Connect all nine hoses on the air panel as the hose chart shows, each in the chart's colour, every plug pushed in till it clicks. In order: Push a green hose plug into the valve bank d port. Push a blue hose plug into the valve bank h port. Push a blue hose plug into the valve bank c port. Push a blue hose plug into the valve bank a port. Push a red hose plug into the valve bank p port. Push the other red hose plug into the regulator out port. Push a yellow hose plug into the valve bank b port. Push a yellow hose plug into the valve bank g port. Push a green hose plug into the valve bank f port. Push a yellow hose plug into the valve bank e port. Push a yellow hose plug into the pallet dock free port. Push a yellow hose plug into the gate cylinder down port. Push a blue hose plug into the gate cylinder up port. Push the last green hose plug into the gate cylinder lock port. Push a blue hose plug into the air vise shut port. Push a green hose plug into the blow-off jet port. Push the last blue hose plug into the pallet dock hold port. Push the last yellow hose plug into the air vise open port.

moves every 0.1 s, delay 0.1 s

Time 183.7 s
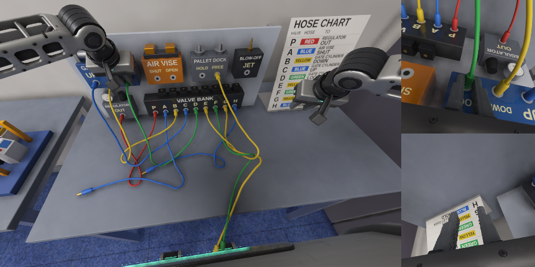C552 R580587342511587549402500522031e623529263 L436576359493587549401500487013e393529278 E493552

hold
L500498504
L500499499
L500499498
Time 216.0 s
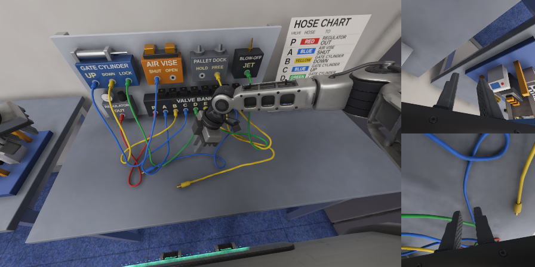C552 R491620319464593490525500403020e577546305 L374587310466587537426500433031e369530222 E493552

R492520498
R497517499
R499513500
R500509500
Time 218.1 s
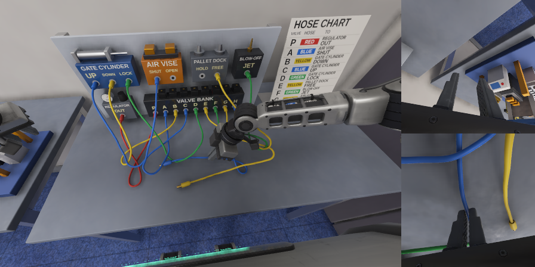C552 R514622310462593501498501400006e599545293 L374587310466587537426500433031e369531222 E493552

R540503481499512500500
R539504481499512500500
R532503485500510500500
R522502488500507500500
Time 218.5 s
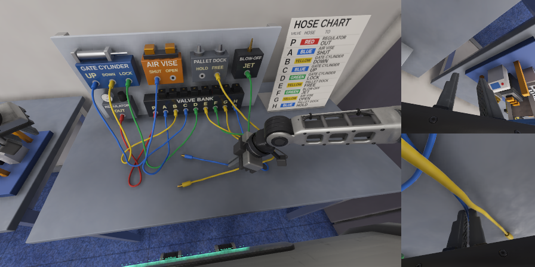C552 R529623304463593507482500402006e613543279 L374587310466587537426500433031e369531222 E493552

R511501494
R504501498
hold
hold
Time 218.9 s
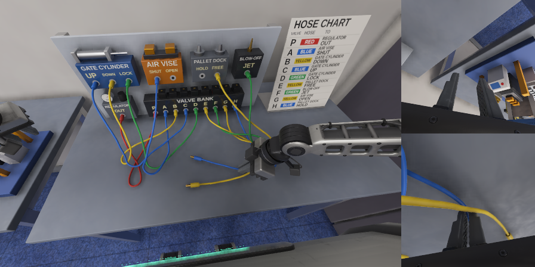C552 R533624301463593508478500402006e615542276 L374587310466587537426500433031e369531222 E493552

hold
hold
hold
hold
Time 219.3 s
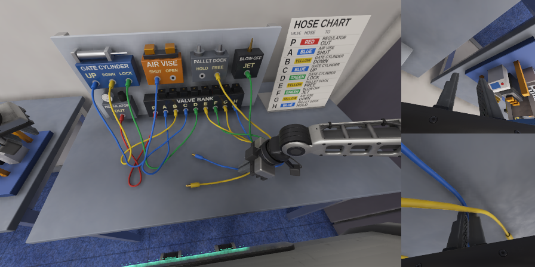C552 R533624301463593508478500402006e615542276 L374587310466587537426500433031e369531222 E493552

hold
R500504500
R500509500
R500510500
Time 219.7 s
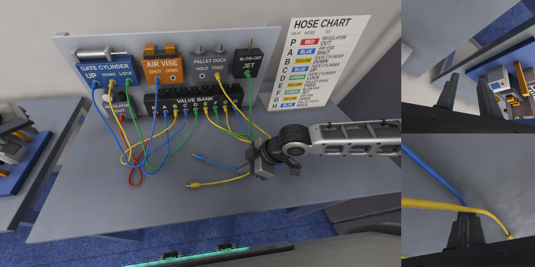C552 R533626301463593508478500402006e615543276 L374587310466587537426500433031e369531222 E493552

R500507500500500500515
R500504500
hold
hold
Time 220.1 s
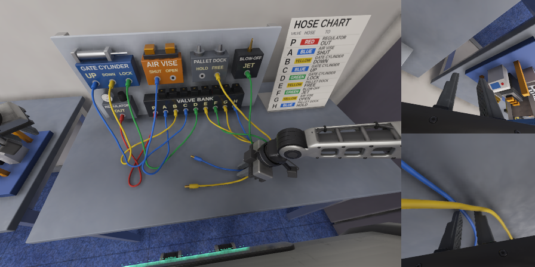C552 R533628302463593508478500402021e614544276 L374587310466587537426500433031e369531222 E493552

R500498500
R498488500
R494478501500500500506
R489472504e497490507
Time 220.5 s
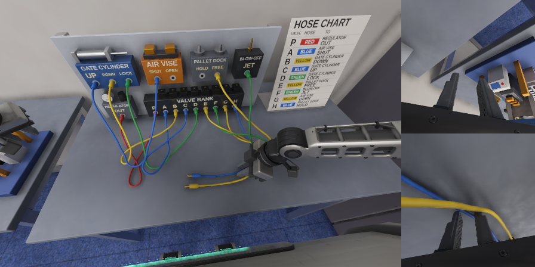C552 R532623302463593508479500402023e615543276 L374587310466587537426500433031e369531222 E493552

R482472507500501501505e494491512
R470480511501501504500e485498520
R459490516501502506500
R454496519502502506500
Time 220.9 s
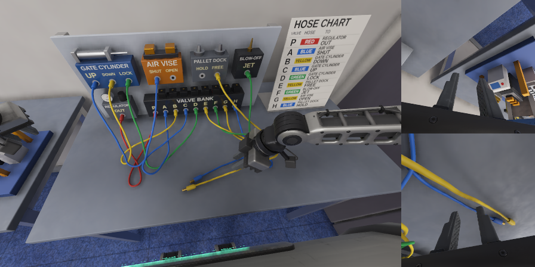C552 R520614306459591510477500403028e609541285 L374587310466587537426500433031e369531222 E493552

R454497519502502506500
R462498515501501506500
R473498511501501505503
R487499506
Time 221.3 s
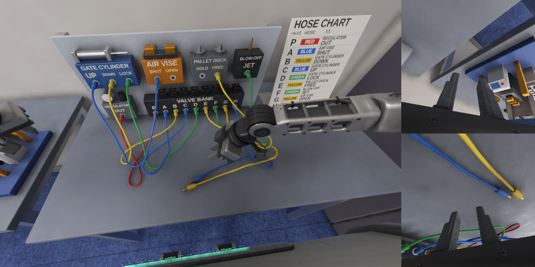C552 R503613313452587512475500403028e598546293 L374587310466587537426500433031e369531222 E493552

hold
R500500500
hold
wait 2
R500491498500497500500
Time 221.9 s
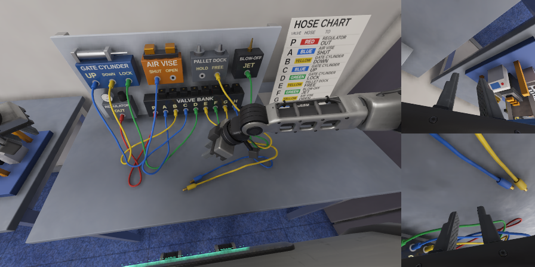C552 R502613313451586513474500403031e597546294 L374587310466587537426500433031e369531222 E493552

R500482496500494500500
R500481492500488500500
R500487487500480500500
R499498481500472500500
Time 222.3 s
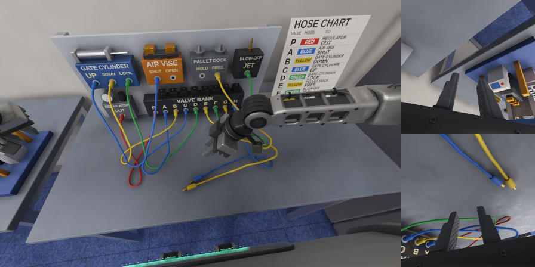C552 R502606309450587502498500400031e599542294 L374587310466587537426500433031e369531222 E493552

R499509478500467500500
R499515479500467500500
R500515481500471500500e489504507
R500511486500479500500
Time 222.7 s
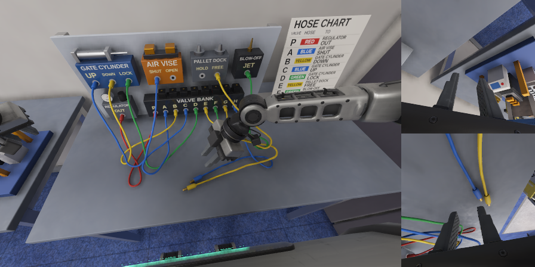C552 R502612300454587479541500409031e595543296 L374587310466587537426500433031e369531222 E493552

R500507492500486500500
R500504496500493500500
hold
hold
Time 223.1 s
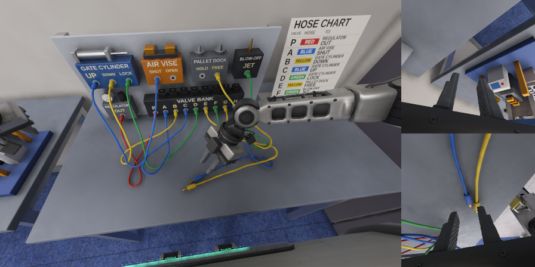C552 R502613299456587475549500413031e593544297 L374587310466587537426500433031e369531222 E493552

R492507496500500500496
R484515492500500500494
R483520492
R487520495
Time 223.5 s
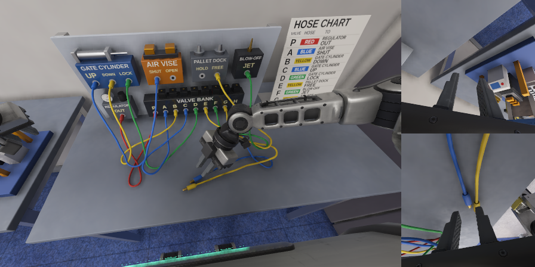C552 R496620296456587475550500413025e589548299 L374587310466587537426500433031e369531222 E493552

R494520497
R498519499
R500515500
R500510500
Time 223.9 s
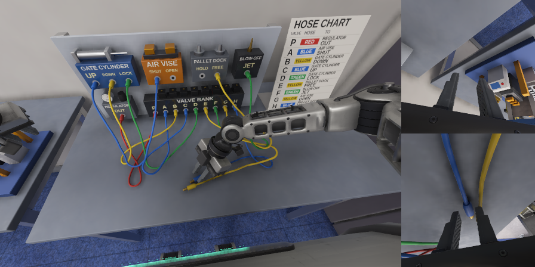C552 R495627295456586475549500413025e586552299 L374587310466587537426500433031e369531222 E493552

R500505501
hold
R500504500501500499475
hold
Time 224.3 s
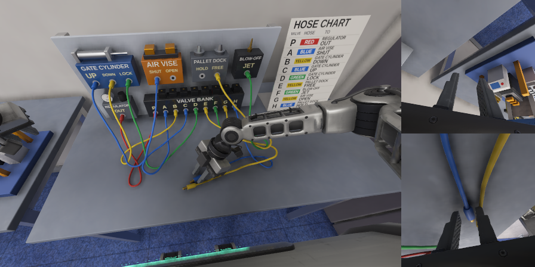C552 R495627295457587475549500413014e585553299 L374587310466587537426500433031e369531222 E493552

R500503501501500500500
hold
hold
hold
R500503502501500500512
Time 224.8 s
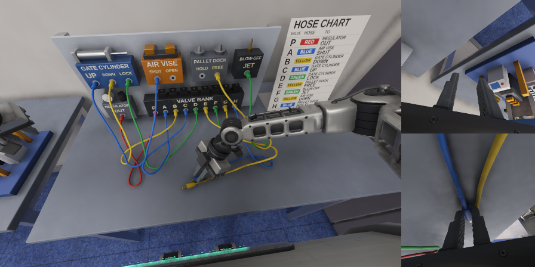C552 R495627295457587475550500413013e585553299 L374587310466587537426500433031e369531222 E493552

hold
hold
hold
R501501500
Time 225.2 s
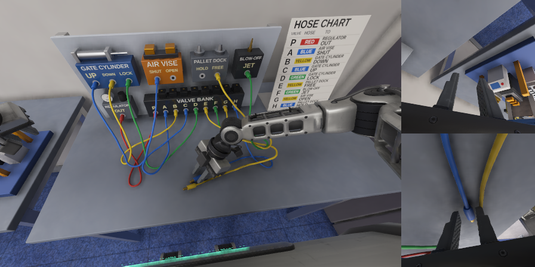C552 R495627296456587475550500413025e585553299 L374587310466587537426500433031e369531222 E493552

R501493500e502493502
R504483501500500500503e505487502
R509474505
R513472507
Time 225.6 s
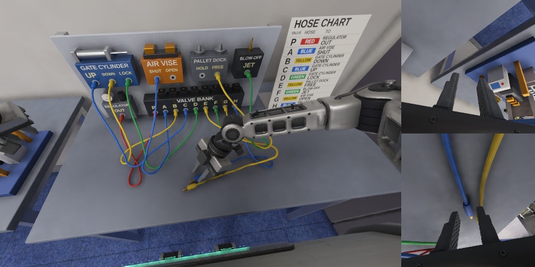C552 R497620296457587475549500413028e588548299 L374587310466587537426500433031e369530222 E493552

R512476507
R510484506
R505493503
R501498501500500500503
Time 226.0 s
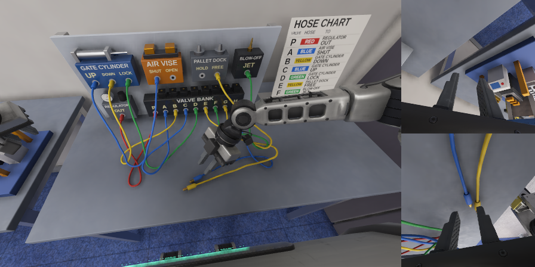C552 R501613299456587475549500413028e593544298 L374587310466587537426500433031e369530222 E493552

R500500500
hold
hold
hold
R495509497500500500494
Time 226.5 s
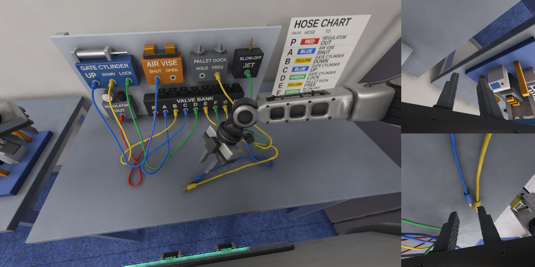C552 R501613299456587475549500413031e593544298 L374587310466587537426500433031e369530222 E493552

R490517494500500500490
R487523492
R487523493
R492521495
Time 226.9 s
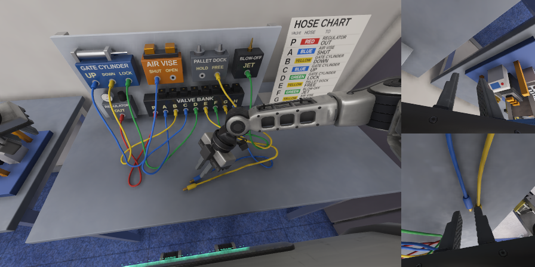C552 R496623296456587475550500413021e587549299 L374587310466587537426500433031e369530222 E493552

R497517498
R500512500
R500508500
hold
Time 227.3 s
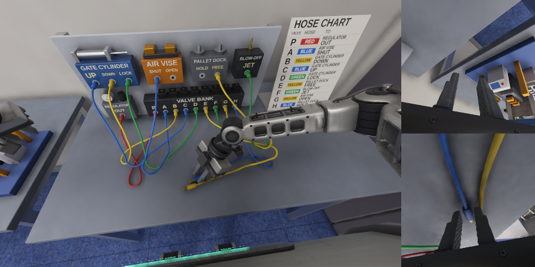C552 R496627295456586475550500413021e586552299 L374587310466587537426500433031e369531222 E493552

hold
R500503501500500500479
hold
R500503500
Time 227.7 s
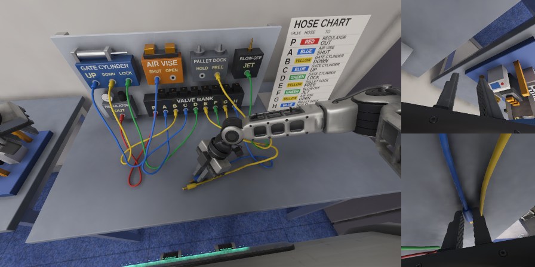C552 R496627296456586475550500413013e586553299 L374587310466587537426500433031e369531222 E493552

hold
hold
hold
R500494500500501499500e500494502
R500485502500502499500e502489503
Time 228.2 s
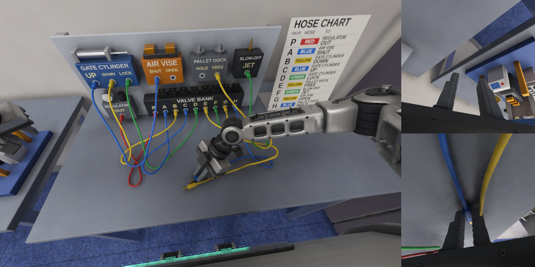C552 R496627296456586475549500413013e586552299 L374587310466587537426500433031e369530222 E493552

R500475507500506500500e507485501
R501469511500511501500
R501464519500518501500
R502463525500523501500
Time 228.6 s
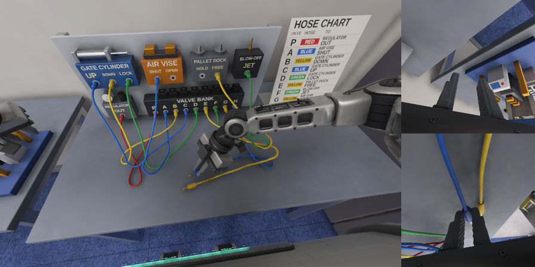C552 R496616299453586481538500408013e590545299 L374587310466587537426500433031e369531222 E493552

R502462529500527501500
R503463530499529501500
R503463531499530501500
R503463532500531501500e503482500
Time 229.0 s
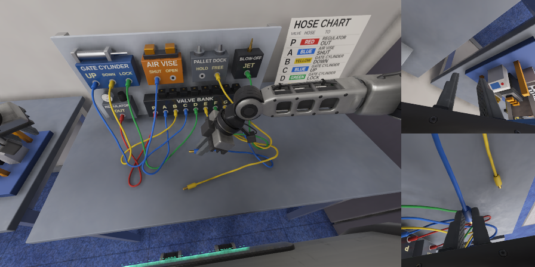C552 R497600311449586501498500400013e595538297 L374587310466587537426500433031e369531222 E493552

R502463532500531501500e501479502
R503463531500531501500
R503462531501531501500
R503463531501531501500
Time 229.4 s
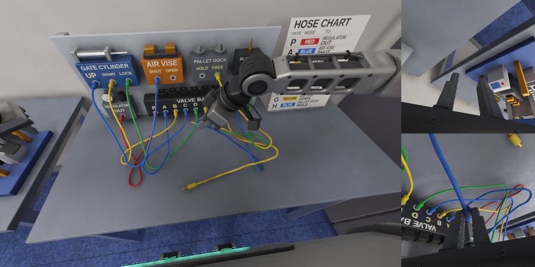C552 R498582327454585527449500414013e594530298 L374587310466587537426500433031e369530222 E493552

R503467532500530501500
R504472532500530500500
R504479531501531500500
R504485531501531500500e476488511
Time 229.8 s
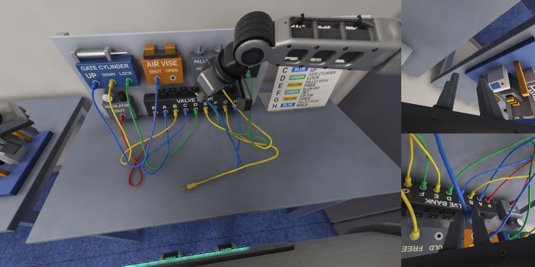C552 R500570339468584543420500440013e587524302 L374587310466587537426500433031e369531222 E493552

R504494530501529501500e476491510
R503501529501526501500
R502508525501520500500
R501512522501514500500
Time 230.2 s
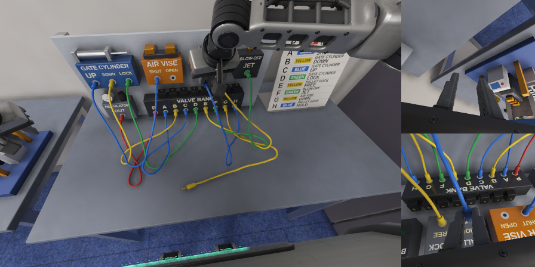C552 R501569353489584554402500480013e578523306 L374587310466587537426500433031e369531222 E493552

R500514518501508500500
R499514513
R499511508500501500500
R500507505
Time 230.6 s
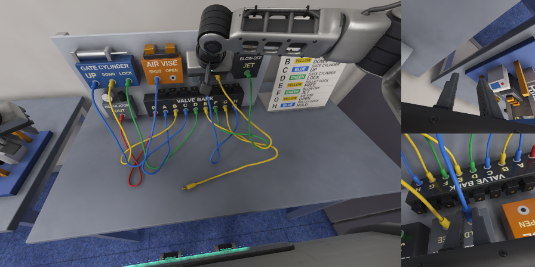C552 R501574358493583555401500487013e574526308 L374587310466587537426500433031e369531222 E493552

R500503502
hold
hold
R499500503499500500500
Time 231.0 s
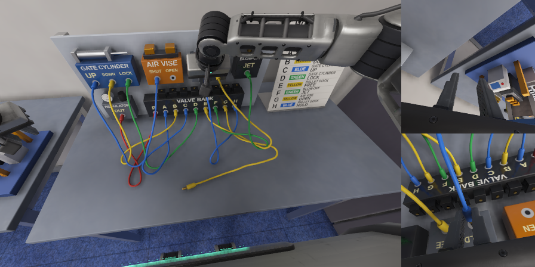C552 R501575359493583555401500488013e574526308 L374587310466587537426500433031e369531222 E493552

R498501505497499500500
R498501506497499500500
R498500507498500500500
R499500508
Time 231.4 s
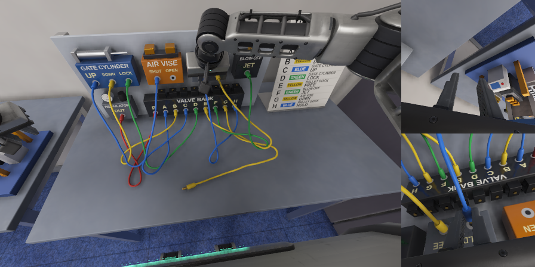C552 R500576362493585552401500487013e572526308 L374587310466587537426500433031e369531222 E493552

R499500509
R499499510
R498498512
R498497515
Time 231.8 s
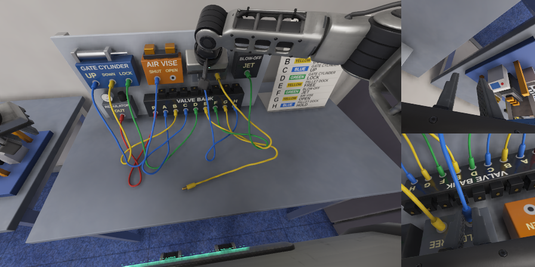C552 R500576365493586551401500487013e569527309 L374587310466587537426500433031e368531222 E493552

R498497514
R498497513
hold
hold
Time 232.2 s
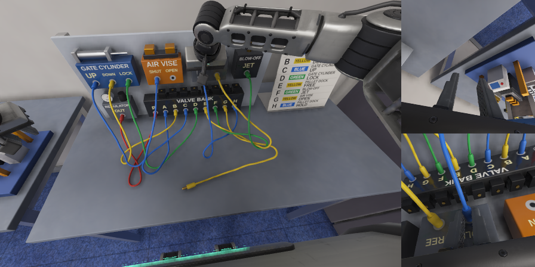C552 R499576367494587550401500487013e568527309 L374587310466587537426500433031e368531222 E493552

hold
R499499503
R500500499e505498499
R500500498e504496499
R500500498501500500517
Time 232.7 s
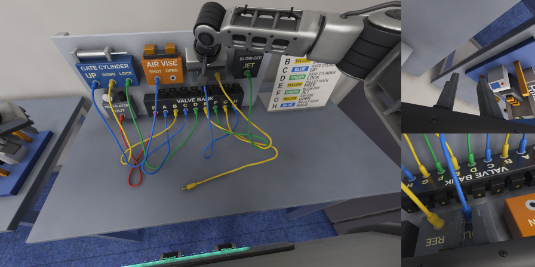C552 R500576367493585552401500487013e569526309 L374587310466587537426500433031e369531222 E493552

hold
hold
hold
R500500500
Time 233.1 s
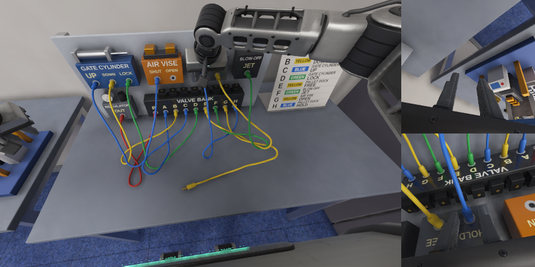C552 R500576366493585552401500487030e569526309 L374587310466587537426500433031e369531222 E493552

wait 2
R500495495
R501489489500499500500
R502484480500498500500
R503483472499495500500
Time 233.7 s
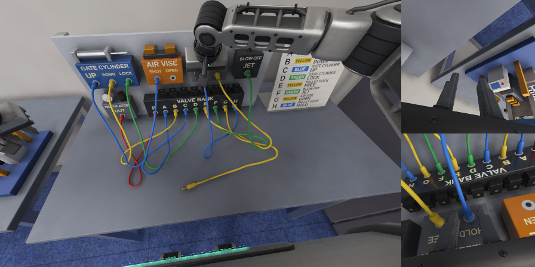C552 R500573363493585552401500486030e572524308 L374587310466587537426500433031e369531222 E493552

R501485463499490500500
R500491456500484500500
R499499452500477500500e528498489
R498505450499471499500
